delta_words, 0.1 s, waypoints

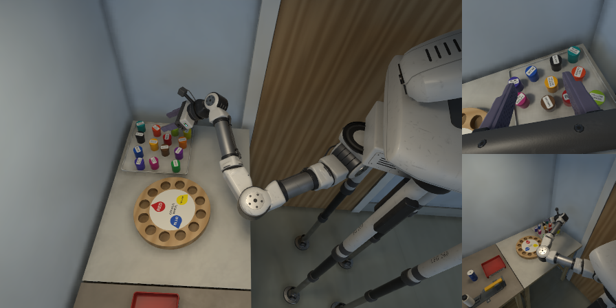R -174 824 762, -80 58 11, 15 1 99, 63. Base. Camera 1029, 6 80 60, 100 -8 0

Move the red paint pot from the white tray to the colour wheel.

R left 6 down 34 away 38 tipleft 1 close 16 B500500500
